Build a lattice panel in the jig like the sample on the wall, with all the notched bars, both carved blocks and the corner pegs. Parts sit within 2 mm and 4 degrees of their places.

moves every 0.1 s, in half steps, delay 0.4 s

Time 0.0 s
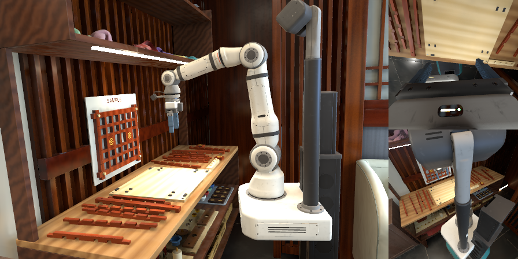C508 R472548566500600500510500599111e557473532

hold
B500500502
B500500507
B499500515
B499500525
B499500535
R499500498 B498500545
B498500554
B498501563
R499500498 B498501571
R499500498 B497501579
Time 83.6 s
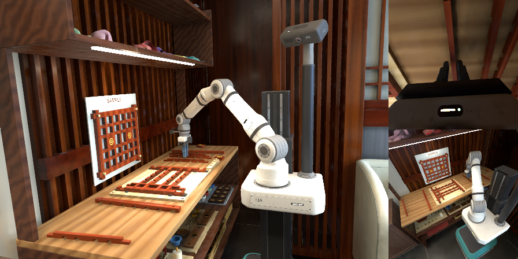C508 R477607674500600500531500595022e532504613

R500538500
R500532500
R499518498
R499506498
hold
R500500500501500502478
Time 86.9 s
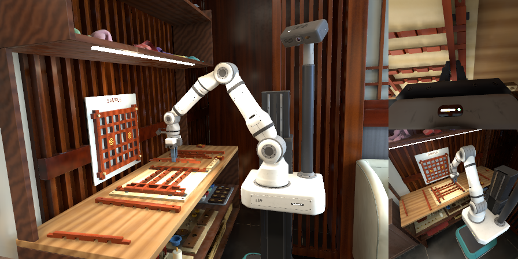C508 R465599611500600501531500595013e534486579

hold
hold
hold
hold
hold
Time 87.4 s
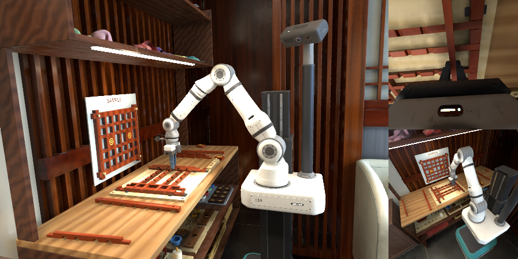C508 R464605607500600500531500595013e531488579

R500500500
R500502500
R502506499
R502510499
R500514500
R500516500
R500518500
R500518500
R500514500
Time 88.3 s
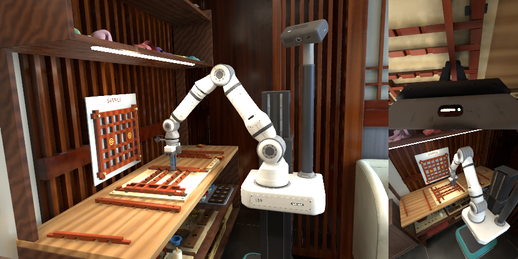C508 R464607607500600500531500595013e530489580

R500510500500500500510
R500506500500500500509
hold
hold
hold
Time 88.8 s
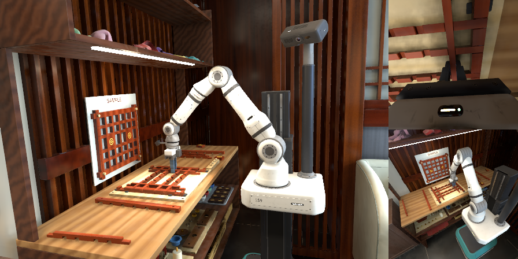C508 R464611608500600500531500595013e528490581

hold
R500480500
R502460503
R506440520
R509434542
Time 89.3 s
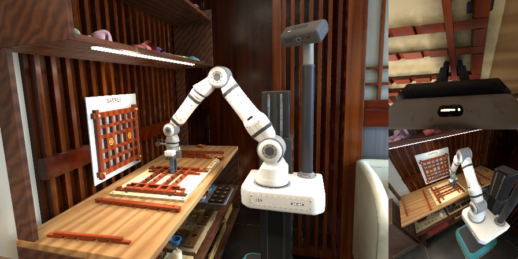C508 R464612608500600500531500595022e528490581

R516448571
R520472592
R523490604
R524498606
R525500608
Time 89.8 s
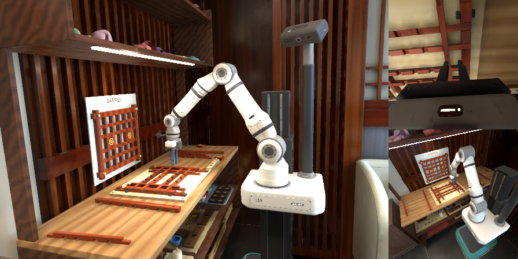C508 R466598616499600500531500595022e535487582

R524500606
R524500606500502500500
R524500606
R524500606
R524500606502500499500
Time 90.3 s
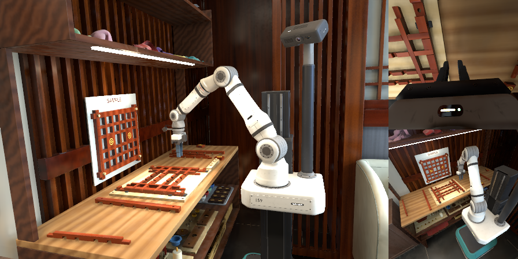C508 R472597644499600500531501595022e535491594

R524500606
R524502606
R524504602
R522508596
R519520583
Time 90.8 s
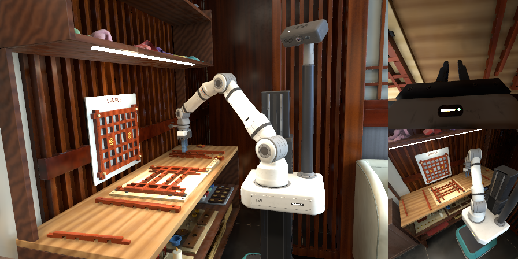C508 R479597675500600499532501595022e535499609

R515534567
R508542538
R503538515
R498522501
hold
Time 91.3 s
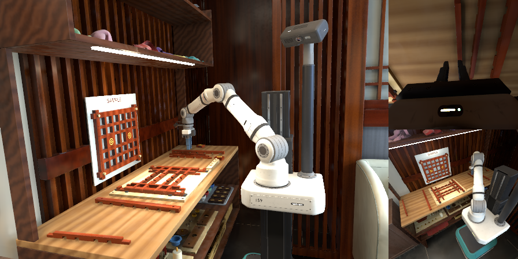C508 R484601695500600499532501595022e535512624

hold
R500500500500502500500
R500500500
hold
hold
hold
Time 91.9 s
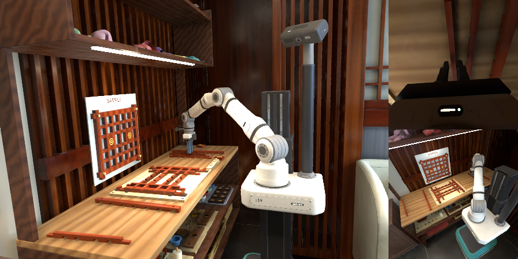C508 R484607697500600500532500595022e534515626

R500514500
R500530500
R500538500
R500532500
R500518500
hold
R500500500
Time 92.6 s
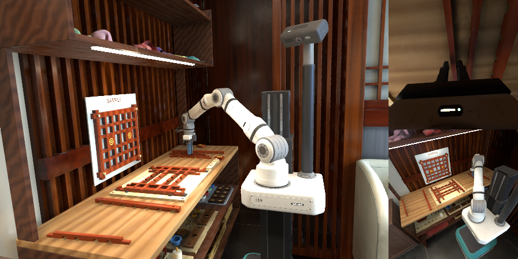C508 R484611697500600500533500595022e533517627

R500500500500500500478
hold
hold
hold
hold
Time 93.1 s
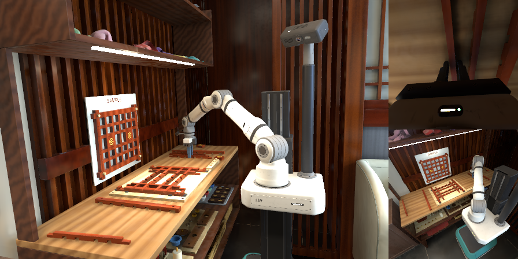C508 R484614697500600500533500595022e533518628

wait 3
R499478498
R499454498
R497428488
R493418471
R485432438
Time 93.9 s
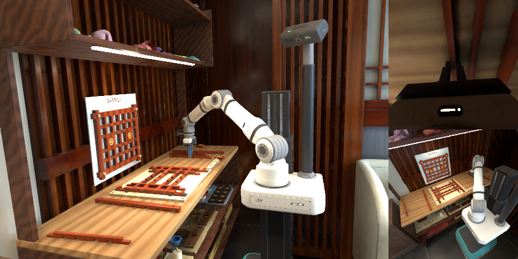C508 R484614697500600499533501595013e533518627

R480460408
R473484391
R472494389
R472500389
R474500388
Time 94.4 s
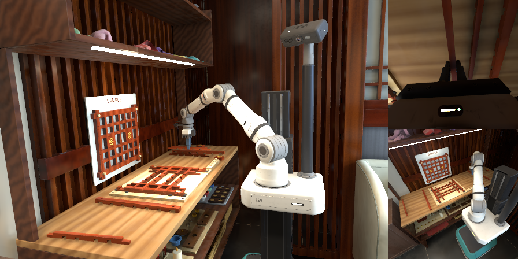C508 R482597688500600500533500595013e535505617

R474498388500498500500
R472498389
R472500389
R472500389
R474498388
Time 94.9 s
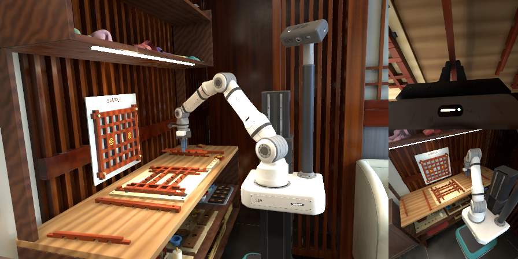C508 R475596659500600500532500595013e535494600

R474500388
R472500389
R473500391
R473502393498498501500
R476506398
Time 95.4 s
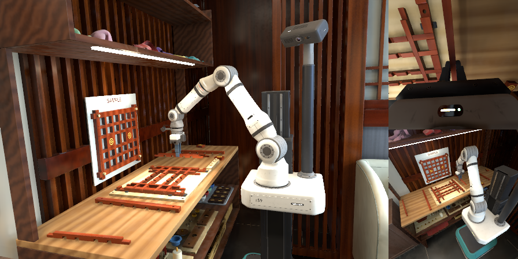C508 R468596629500600501532499595013e535488586

R479518413
R484530432
R491536461
R496532486
R500522500
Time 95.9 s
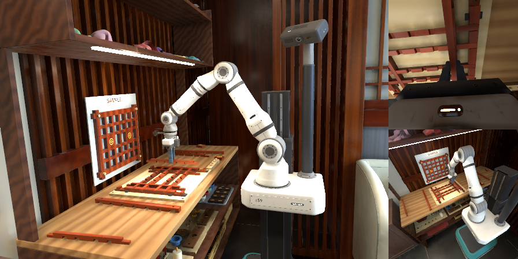C508 R462597601500600500531500595013e533486575

R501512502
hold
R500500500
hold
hold
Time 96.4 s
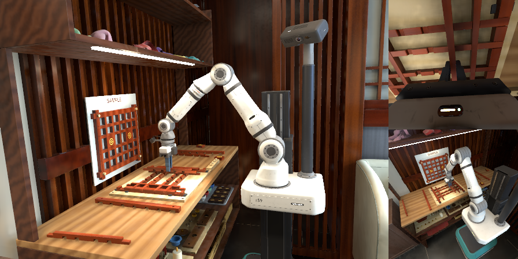C508 R460605594500600500531500595013e529488574

hold
R500500500
R500502500
R502508499
R502512499
R500514500
R500516500
R500518500
R500518500
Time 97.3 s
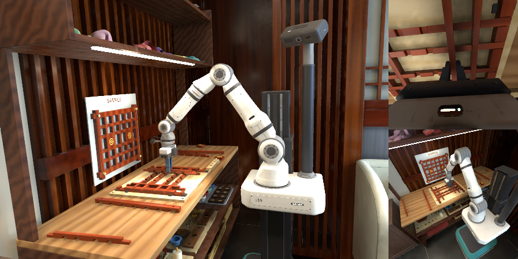C508 R460606594500600500531500595013e529488574

R500514500
R500510500500500500510
R500506500500500500509
hold
hold
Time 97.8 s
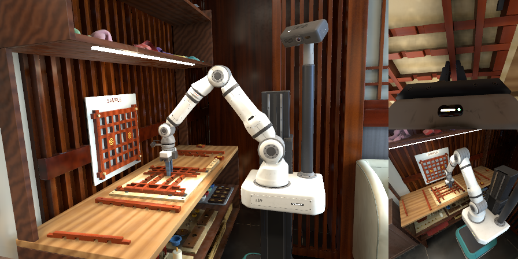C508 R460611594500600500531500595013e526490575

hold
hold
R500480500
R501458504
R504436521
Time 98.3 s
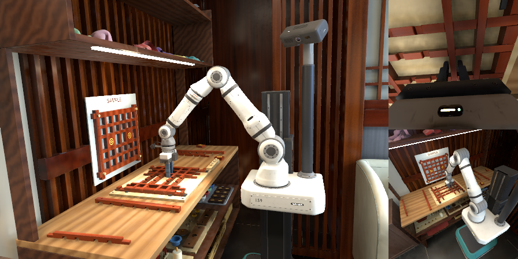C508 R460612594500600500531500595022e526490575

R508432545
R513450575499502498500
R519474598
R521492608500502500500
R522498610500502500500
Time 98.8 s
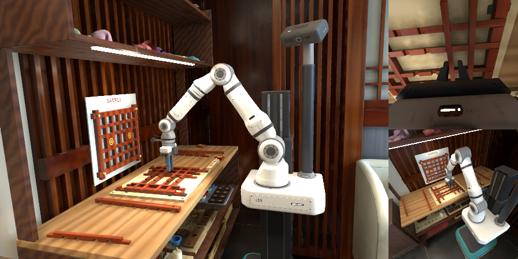C508 R461601599499600500531500595022e532487575

R522500610502502499500
R520500611502502499500
R521500608
R519500609501504502500
R522500610
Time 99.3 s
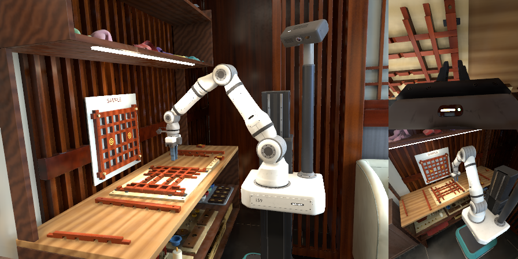C508 R466597626500600499533501594022e533489587

R522498610
R522500610502502499500
R519500609
R519500609502502499500
R521500608
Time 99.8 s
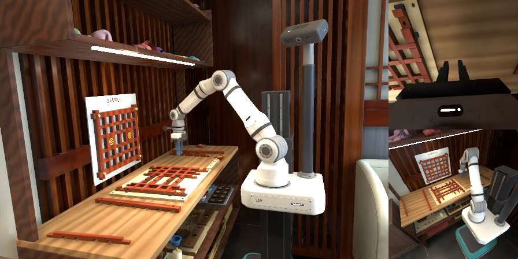C508 R471597655499600499535501594022e533495601

R522500610500504500500
R521500608
R520504607
R519508602503502501500
R518522589
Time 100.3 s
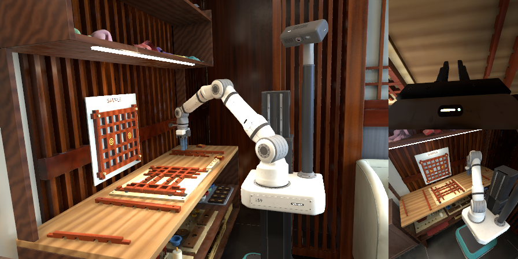C508 R477597684500600499537501593022e532507617

R513534571
R506542542
R503538515
R500522500
hold
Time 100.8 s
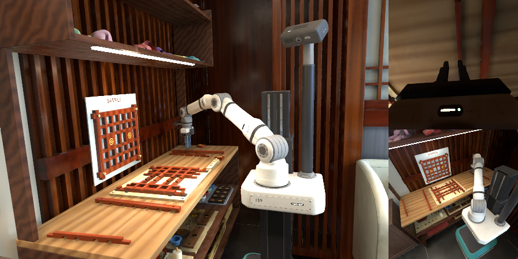C508 R481601709500600500538500592022e532527633

R500502500
R500500500
hold
hold
R500514500
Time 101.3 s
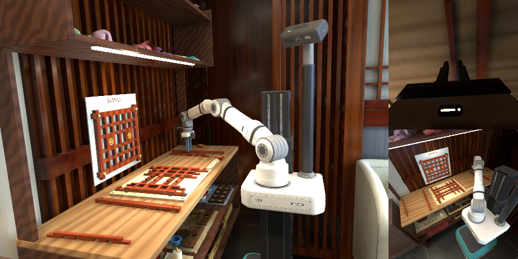C508 R482607711500600500538500592022e532530635

R500530500
R500538500
R500534500
R500520500
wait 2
R499500498500502500478
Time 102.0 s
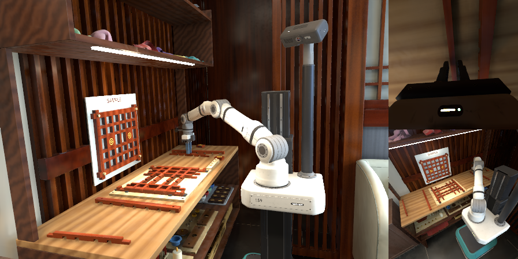C508 R482613711500600500538500592022e531532636

hold
R500500500500500500500
hold
hold
hold
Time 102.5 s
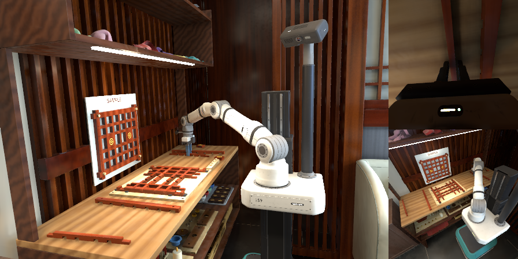C508 R481615711500600500539500592017e531533636

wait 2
R499478498
R498454497
R497426488
R495416470
R487430437500498500500
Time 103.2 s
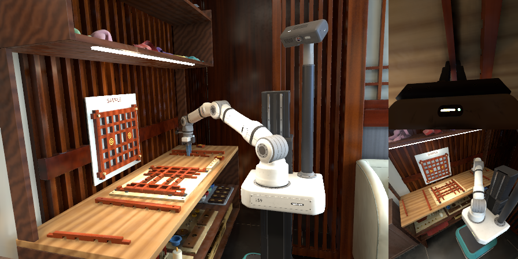C508 R481613711500600500539500592013e531532636

R481460405
R477484388
R476494384499498498500
R476498384
R477500386498498501500
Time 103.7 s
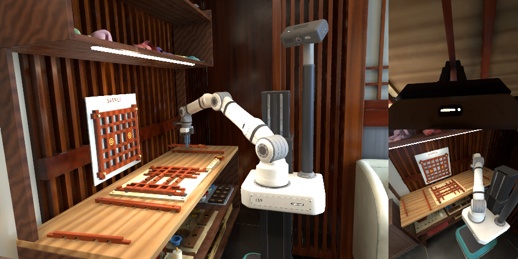C508 R479597699500600500538500593013e532516626

R477500386498498501500
R477498386
R475498385500496500500
R476500387
R477500386
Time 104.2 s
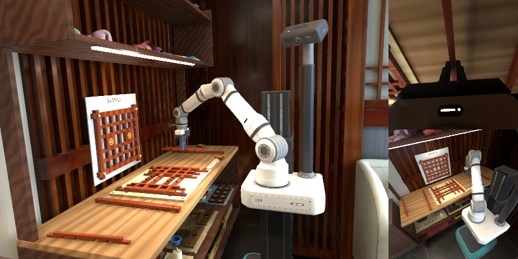C508 R473596669500600500536500593013e533500608

R476500387497498499500
R476498387
R476498387500498500500
R477498386500498500500
R477498386
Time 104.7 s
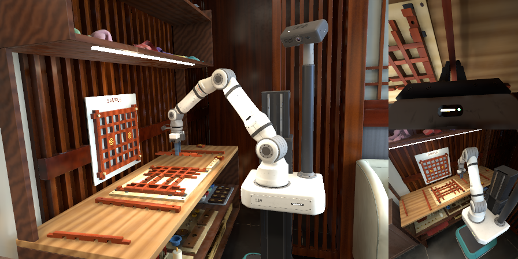C508 R467596639500600500534500594013e533491592

R476500387497498499500
R476500387
R477504388498496501500
R478506394
R482518411
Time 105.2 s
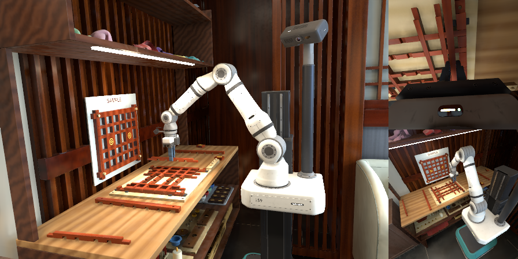C508 R461596608500600500533500594013e533487578

R485530431
R491536461
R497534485
R499524498
R500510500
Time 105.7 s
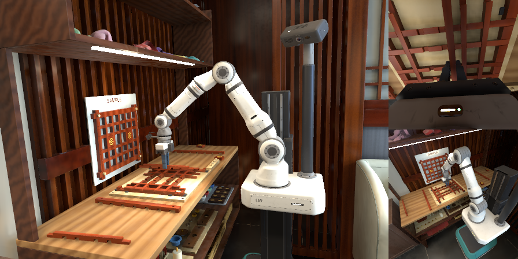C508 R456600583500600500531500595013e530487569

R500502500
hold
hold
hold
hold
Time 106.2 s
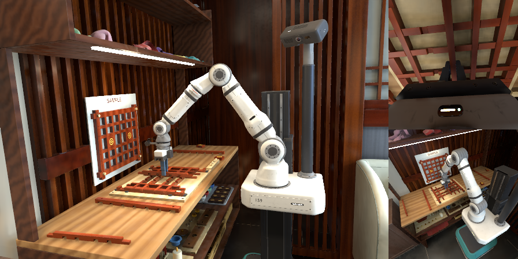C508 R456605581500600500531501595013e527488568

R500500500500498500500
R500502500
R500508500
R500514500
R500516500
R500516500
R500516500
R500516500
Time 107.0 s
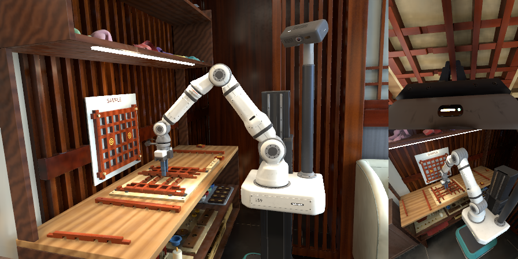C508 R456606581500600500530501595013e526489569

R500514500
R500512500500500500510
R500506500500500500509
hold
hold
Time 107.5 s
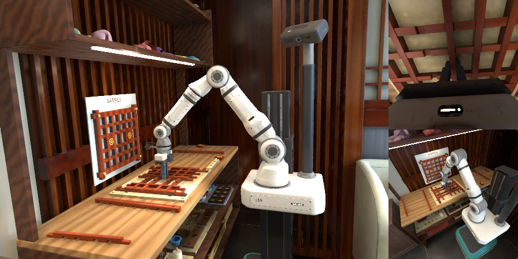C508 R456611581500600500530501595013e524490569

hold
hold
hold
hold
R500480500
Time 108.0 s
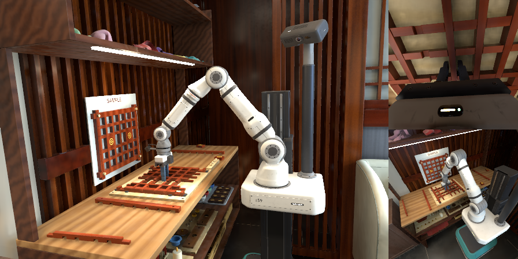C508 R456612581500600500530500595022e523491569

R499456496
R492436477499500503500
R483432452
R473450422499498503500
R465474403499498506500
R460492392498498508500
R461498389498498508500
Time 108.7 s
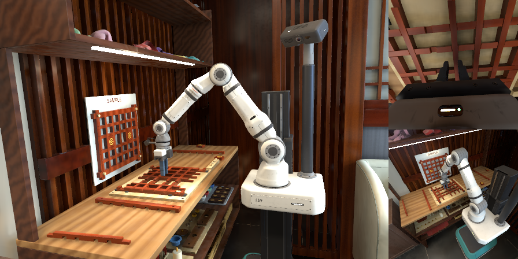C508 R454601576498600499531501595022e529487566

R459498391497498507500
R459498391497498507500
R459498391497498507500
R461500389498498508500
R459500391498498508500
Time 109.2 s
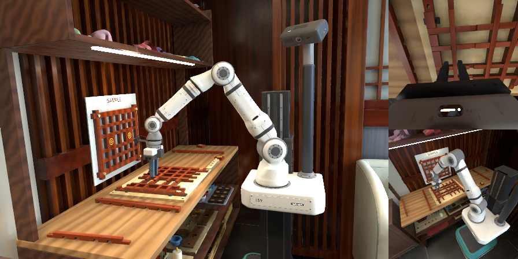C508 R444597549493600498529504596022e526488555

R460500392498498508500
R460498392497498507500
R460498392497498507500
R459498391498498508500
R461500389498498508500
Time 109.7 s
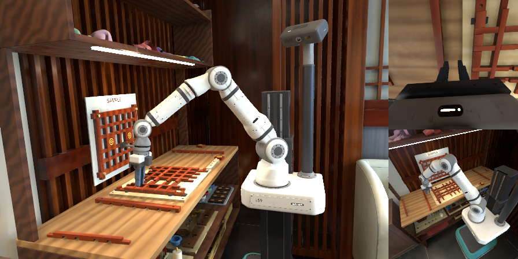C508 R434597520486599497527506596022e520494543

R461500389498498508500
R460498392
R460498392497498507500
R460500392498498508500
R461502394498498508500
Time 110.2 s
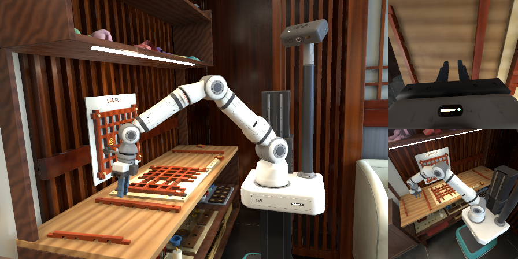C508 R423597491480598496525509597022e514504529

R463508397498498508500
R469524413
R475538433499500506500
R485544462
R495540484
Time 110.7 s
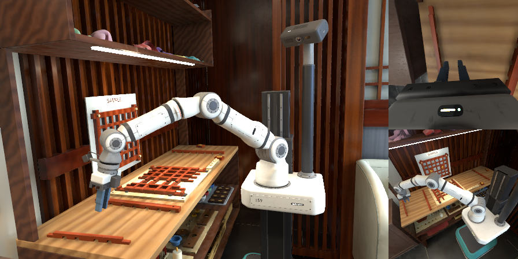C508 R414597463475597495523511597022e506522514

R499522498
hold
hold
hold
hold
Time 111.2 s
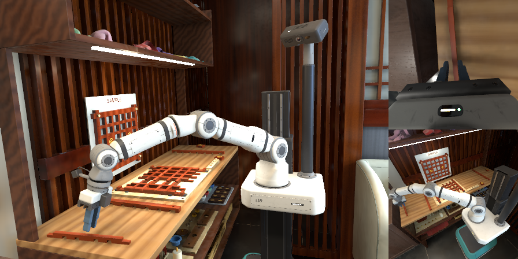C508 R410607453473596495522512597022e503535507

R500516500
R501530502
R501538502
R500530500
R500516500
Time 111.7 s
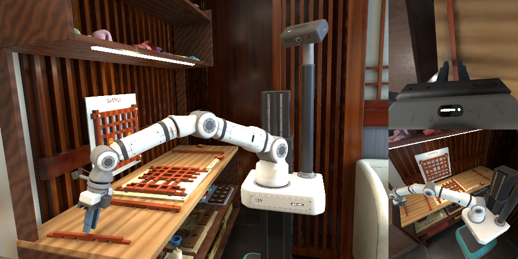C508 R410607453472596494522512597022e503535507

R500506500
hold
R500500500500500500478
hold
hold
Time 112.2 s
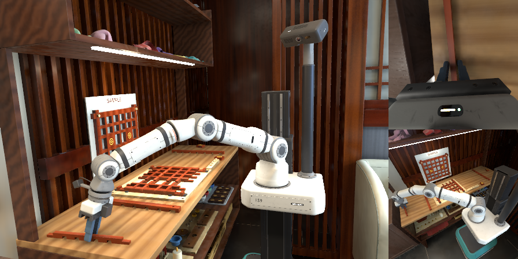C508 R410614454472596494522512597022e502537507

hold
hold
hold
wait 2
R500480500
R501458502
